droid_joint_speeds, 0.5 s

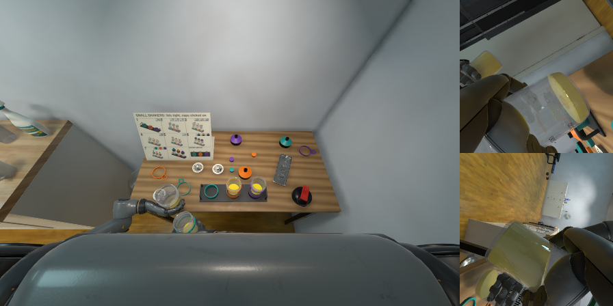R joints -11 25 -80 103 -30 -13 -45, 198 167 985, 72 45 -52, -54 84 -2, 26, tips 18 22 122, 25 67 123, 6 62 121, -15 69 120. L joints -5 50 -50 59 -26 74 -56, 321 250 907, 69 -69 -24, 72 69 7, 51, tips 20 -9 122, 27 -81 124, 6 -72 127, -15 -77 120. Torso joints 915. Base. Head 0 58. Camera 116 0 1655, 53 0 -85, 0 -100 0

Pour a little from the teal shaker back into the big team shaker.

[1.03, -0.06, -0.33, 0.32, 1.16, -0.73, 0.19, 0.88, -0.003, 0.000, 0.000, 0.000, 0.000, -0.001, 0.000, 0.000, 0.000, 0.001, -0.003, 0.001, -0.01, 0.01, 0.00, 0.01, 0.00, 0.00, -0.01, 0.63, 0.000, 0.000, 0.000, 0.000, 0.000, 0.000, 0.000, 0.000, 0.000, 0.000, 0.000, 0.000, 0.000, 0.000, 0.000, 0.000, 0.00, 0.00]
